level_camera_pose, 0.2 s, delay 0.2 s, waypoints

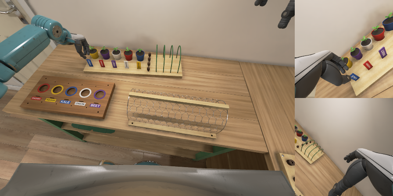R 320 155 362, 0 100 0, 3 0 100, 96, tips 15 -12 123, 21 106 124, 4 106 125. L -327 439 544, 0 100 0, -6 0 -100, 15, tips 15 -31 125, 24 -62 125, 6 -62 125. Base. Head 2 58. Camera 543, 0 85 53, 100 0 0
R580539340500600500503500600096t500500500i500500500m500500500 L418610386500600500494500400015t500500500i500500500m500500500 B500500500 E500500

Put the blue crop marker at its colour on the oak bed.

R580539341 L419616386500600500493500400015i500500501
